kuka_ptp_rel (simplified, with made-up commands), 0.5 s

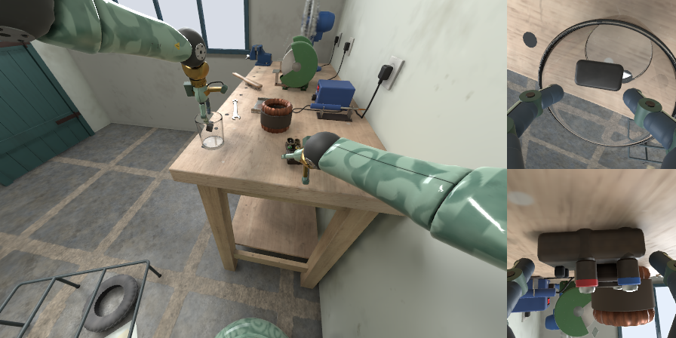R joints 36 2 -57 51 -2 -32 -44, 502 32 20, 71 23 -67, -32 95 0, 67, tips 0 -40 96, 0 39 97. L joints 62 37 -73 50 -115 62 -145, 512 305 93, 23 8 -97, -91 -35 -24, 34, tips 0 24 96, 0 -21 96. Torso joints 557. Camera 111 29 313, 70 24 -67, 32 -95 0

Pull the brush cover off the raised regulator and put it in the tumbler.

R: PTP_REL {A1 -2.48, A2 9.55, A3 0.61, A4 27.70, A5 4.43, A6 -18.34, A7 -2.24}
R: GRIP(66.6)
R: SET_thumb({thumb_x 0.0, thumb_y 1.6, thumb_z 0.1})
L: PTP_REL {A1 1.11, A2 2.02, A3 0.04, A4 3.92, A5 -0.02, A6 2.27, A7 1.59}
L: GRIP(39.2)
L: SET_thumb({thumb_x 0.0, thumb_y 0.8, thumb_z 1.0})
L: SET_index({index_x 0.0, index_y -3.0, index_z 1.0})
